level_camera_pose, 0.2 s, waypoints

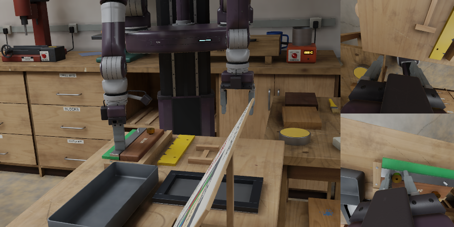R -167 423 1151, 0 100 1, -8 -1 100, 35. L 197 373 1273, 0 100 0, -96 0 29, 75. Base. Camera 478, -1 28 96, 100 5 0
R458606538500600501492499600035 L549593568500600500404500529075 B500500500

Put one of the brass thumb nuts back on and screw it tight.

R458606538500600500445499583035
